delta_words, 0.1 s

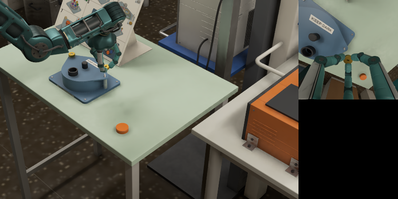R -141 982 1459, 7 100 4, 77 -3 -64, 18, tips 0 -18 150, 15 9 150, -14 8 150. Base. Camera 1979, 1 61 79, 100 -1 0

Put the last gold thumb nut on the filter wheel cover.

R left 6 down 10 away 15 tipnear 2 ccw 4 tipleft 3 close 15t500518490i477487485m523487484
